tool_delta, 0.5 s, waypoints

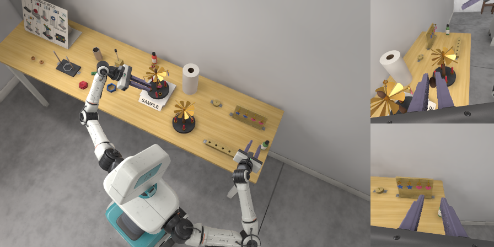R 388 1371 496, 44 50 75, 85 4 -52, 39. L -178 1327 813, 81 58 -6, -7 0 -100, 16. Base. Camera 1642, 2 91 41, 100 -2 0

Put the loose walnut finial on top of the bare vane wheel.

R473392624505502495500 L566555642453501533493 B500500500
